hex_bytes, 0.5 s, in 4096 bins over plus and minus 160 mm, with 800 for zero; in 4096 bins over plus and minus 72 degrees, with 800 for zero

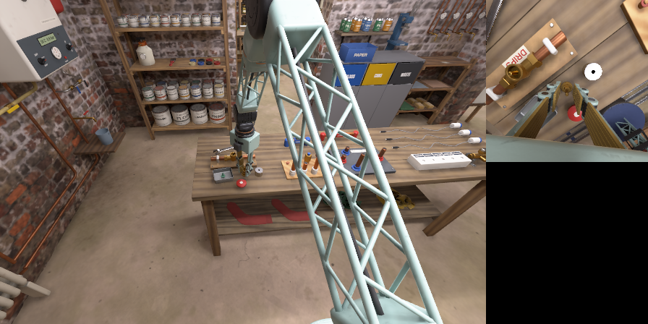R 8 775 768, 0 100 -1, 76 -1 -64, 34. Camera 815, 0 68 73, 100 0 0

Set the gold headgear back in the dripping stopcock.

8027FE8377FD7FF800FFB
